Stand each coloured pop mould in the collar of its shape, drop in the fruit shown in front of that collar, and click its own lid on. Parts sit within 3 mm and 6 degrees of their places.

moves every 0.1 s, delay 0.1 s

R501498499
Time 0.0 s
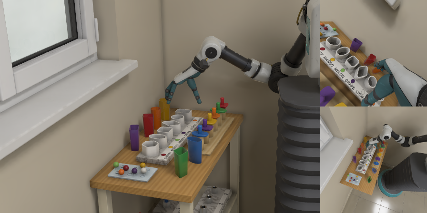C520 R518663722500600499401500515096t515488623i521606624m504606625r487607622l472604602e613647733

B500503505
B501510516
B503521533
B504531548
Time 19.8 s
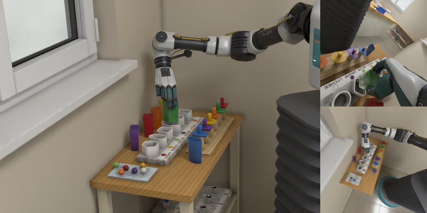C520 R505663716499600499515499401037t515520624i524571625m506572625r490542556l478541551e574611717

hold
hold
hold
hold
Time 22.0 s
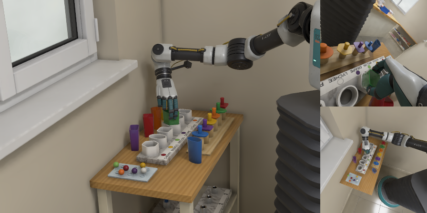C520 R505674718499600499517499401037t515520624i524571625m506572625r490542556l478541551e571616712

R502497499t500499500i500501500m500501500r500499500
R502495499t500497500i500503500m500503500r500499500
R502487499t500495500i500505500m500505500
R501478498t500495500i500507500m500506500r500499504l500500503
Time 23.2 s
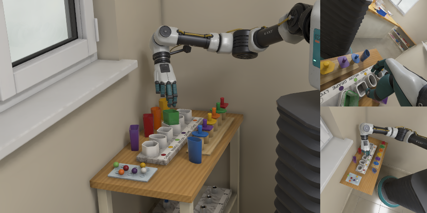C520 R504654700499600500517500401050t515514624i524579625m506579625r490541565l478540558e576609719

R499480464r500500501
R499485474
R500491486l501500501
hold
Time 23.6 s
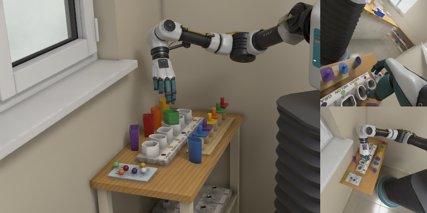C520 R503646685499600499517500401050t515514624i524579625m506579625r490540566l478540559e574612717

hold
hold
hold
B500499499
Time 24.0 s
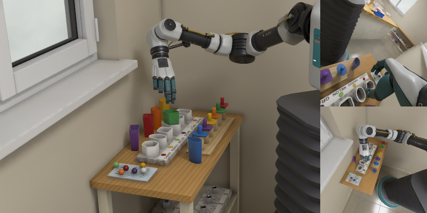C520 R503645684499600499517499401050t515514624i524579625m506579625r490540566l479539560e573612716

B502495489
B506488472
R500499501 B509480454
B511474443
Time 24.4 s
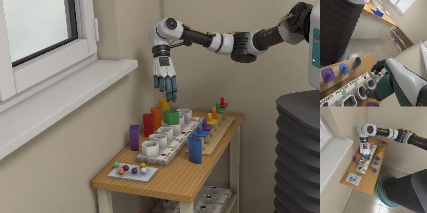C520 R505645689499600499514500401050t515514624i524579625m506579625r490540566l479539560e575612720

B511473442
B510478451
B506486469
hold
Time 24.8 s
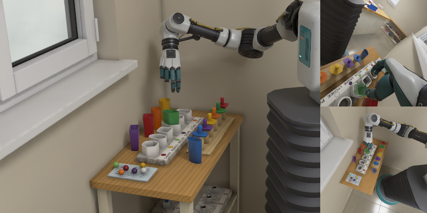C520 R511646718499600499498499400050t515514624i524579625m506579625r490540566l479539560e586612735

hold
hold
hold
hold
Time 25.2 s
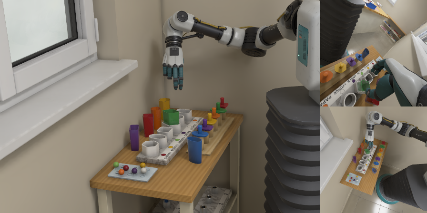C520 R513645719498600500496500400050t515514624i524579625m506579625r490540566l479539560e588612737

hold
hold
hold
hold
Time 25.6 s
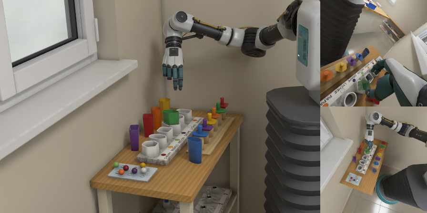C520 R513645721499600499496499400050t515514624i524579625m506579625r490540566l479539560e588612737

R492504492500500504500t500491500i500509500m500509500
R481511486500500508500
R470518479501500512500m500508500
R464520474501500515500
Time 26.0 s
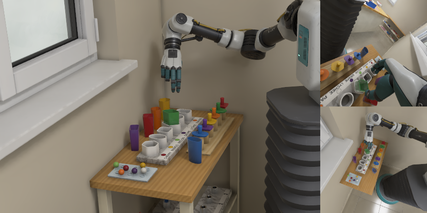C520 R509647718494600499496499400063t515508624i524586626m506585625r490540566l479539560e586615735

R461522472501500516500
R460523472501500516500
R461523472501500516500
R462523472501500517500
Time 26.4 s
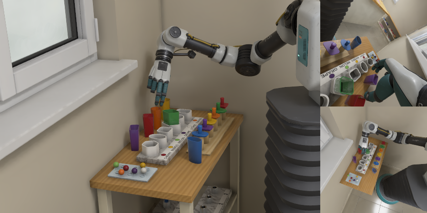C520 R493656708474596500496499400068t515505624i524588625m506588625r490540566l479539560e579627723

R463522474501500516500
R466521476502500515500
R473516480501500512500
R481511486501500509500
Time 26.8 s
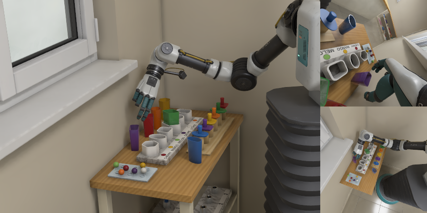C520 R477666698454589501497500400068t515505624i524588625m506588625r490540566l479539560e573636709

R491505493
hold
R501498499500500501500
hold
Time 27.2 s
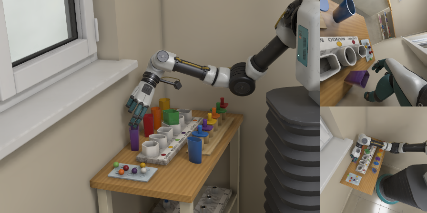C520 R471669694448585502497500400068t515505624i524588625m506588625r490540566l479539560e571638704

hold
R501510499500501500500
R501521499
R502527499
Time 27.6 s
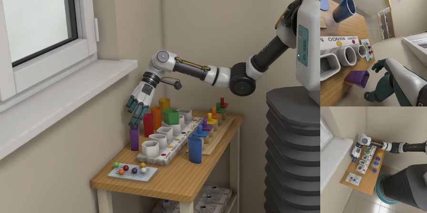C520 R471670694447585502496500400068t515505624i524588625m506588625r490540566l479539560e572638704

R501523499
R501514499
hold
hold
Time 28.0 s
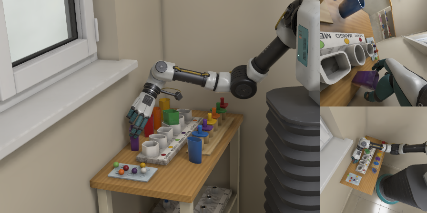C520 R471680694447585502496500400068t515505624i524588625m506588625r490540566l479539560e572640701

R502498499
hold
Rt500506500i500495500m500495500
hold
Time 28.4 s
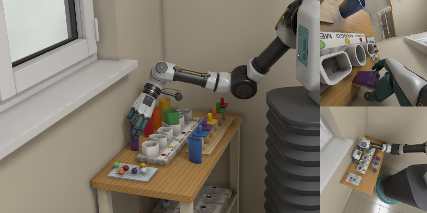C520 R471680694447585502496500400068t515505624i524588625m506588625r490540566l479539560e572640701

Ri500495500m500495500
Rt500505500i500495500m500495500
Rt500504500i500495500m500495500
Rt500504500i500495500m500495500
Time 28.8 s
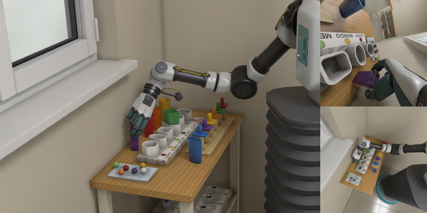C520 R471680694447585502496500400055t515512624i524581625m506582625r490540566l479539560e572640701

Rt500504500i500495500m500495500
Rt500499500i500495500m500499500
Rt500503500i499499500m500499500
Rt501508499i499498499m500498499r500500498l500500498
Rt501514499i499497500m500495499r500500497
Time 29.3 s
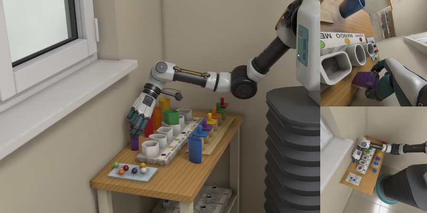C520 R471680694447585502496500400051t515512624i524578626m506578625r490540566l479539560e572640701

Rt501512499i500495500l500500497
Rt500512499i500493500m500493499r500500497
Ri500492499r500500497l501501498
R502492497501500501500l501501498
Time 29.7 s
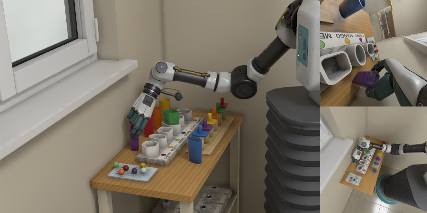C520 R471680694447585502496500400048t515515624i524578626m506578625r490540563l479540556e572640701

R505482493502499502500i499494499r500500497l501501498
R510469487504497504500
R514457482506497507500r500500497l500500498
R518451483508500508500
